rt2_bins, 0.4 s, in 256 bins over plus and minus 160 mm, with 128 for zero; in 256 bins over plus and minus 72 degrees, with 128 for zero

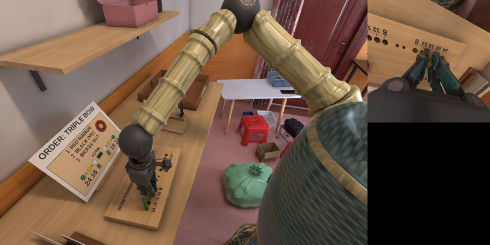R 461 304 85, 0 0 -100, -59 81 0, 8. Base. Camera 125 431 646, 59 -51 -63, -66 -75 -2

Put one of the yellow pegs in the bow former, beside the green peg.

0 128 128 128 128 128 128 212 128 128 128
